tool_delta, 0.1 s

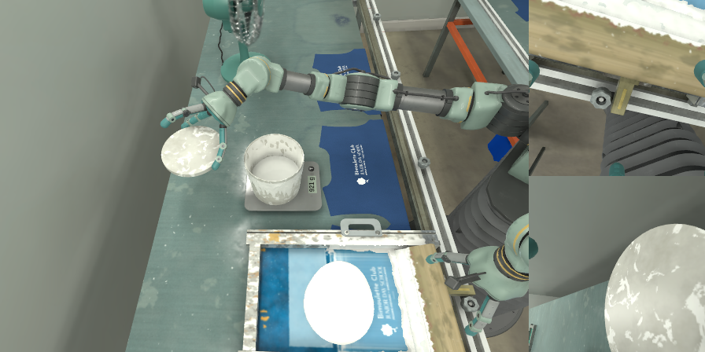R -236 563 505, -76 37 -53, 31 93 21, 142, tips 0 -82 144, 87 44 136, -87 44 136. L 372 673 161, 0 100 0, -68 0 73, 142, tips 0 82 147, 71 -41 147, -71 -41 147. Camera 775, -6 82 56, 100 7 0

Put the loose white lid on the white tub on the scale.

R471491459500481493500t500499499i482496508m517496508 L500501500
